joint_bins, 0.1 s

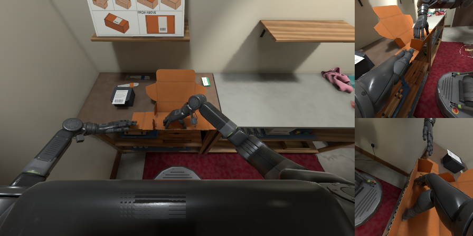R joints 33 15 -47 86 64 -76 -42, 379 13 783, -17 0 -99, 5 100 0, 96, tips 15 -12 123, 21 105 125, 4 105 125, -12 107 121, -28 104 102. L joints -6 50 -5 90 105 -69 -53, 314 304 787, -25 -44 -86, -67 72 -17, 30, tips 55 -104 75, 27 -143 97, 4 -154 102, -17 -141 102, -40 -123 85. Torso joints 335. Base. Head 0 58. Camera 66 2 1411, 52 0 -86, 0 -100 0

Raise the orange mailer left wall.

131 128 128 123 128 130 120 255 128 128 128 128 128 128 128 128 128 128 128 128 128 128 128 128 128 128 128 128 128 128 79 128 128 128 128 128 128 128 128 128 128 128 128 128 128 128 128 128 128 128 128 128
